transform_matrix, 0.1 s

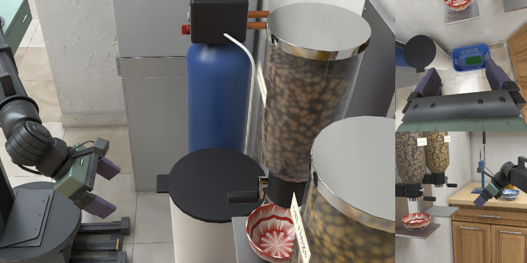R 519 -684 1135, 69 0 -72, 0 -100 0, 94. Base. Camera 672 -1332 1836, 3 76 -65, 100 -4 0
matrix: 0.722 0.002 0.692 0.519 0.003 -1.000 0.001 -0.684 0.692 0.001 -0.722 1.135; gripper: 0.094
base: 0.000 0.000 0.000

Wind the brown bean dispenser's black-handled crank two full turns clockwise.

matrix: 0.712 0.002 0.702 0.519 0.003 -1.000 0.000 -0.684 0.702 0.002 -0.712 1.109
